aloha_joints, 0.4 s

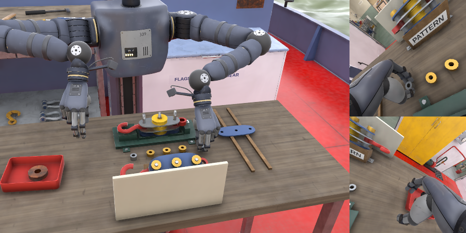R joints 120 63 -115 130 -116 81 -92, 479 -270 129, 0 0 -100, 94 -35 0, 64, tips 15 7 125, 24 86 126, 6 86 125, -10 41 66, -22 39 59. L joints 91 38 -103 111 50 -67 78, 552 100 22, 0 0 -100, -99 11 0, 14, tips 15 -30 124, 24 -57 125, 7 -60 125, -9 -40 59, -21 -41 54. Torso joints 638. Base. Camera 1387 -341 734, -78 32 -54, 35 93 4
[1.591, 0.656, -1.790, 1.931, 0.869, -1.174, 1.369, 0.14, 0.015, -0.030, 0.124, 0.024, -0.057, 0.125, 0.007, -0.060, 0.125, -0.009, -0.040, 0.059, -0.021, -0.041, 0.054, 2.093, 1.107, -2.001, 2.261, -2.021, 1.413, -1.599, 0.67, 0.015, 0.007, 0.125, 0.024, 0.086, 0.126, 0.006, 0.086, 0.125, -0.010, 0.041, 0.066, -0.022, 0.039, 0.059, 0.638, 0.000, 0.000, 0.000]

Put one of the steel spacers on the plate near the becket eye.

[1.629, 0.664, -1.760, 1.953, 0.920, -1.209, 1.349, 0.00, 0.015, -0.036, 0.123, 0.023, -0.055, 0.124, 0.006, -0.057, 0.124, -0.010, -0.042, 0.057, -0.021, -0.041, 0.052, 2.093, 1.107, -2.001, 2.262, -2.021, 1.413, -1.598, 0.67, 0.015, 0.006, 0.125, 0.024, 0.087, 0.126, 0.006, 0.087, 0.125, -0.010, 0.041, 0.066, -0.021, 0.039, 0.059, 0.638, 0.000, 0.000, 0.000]
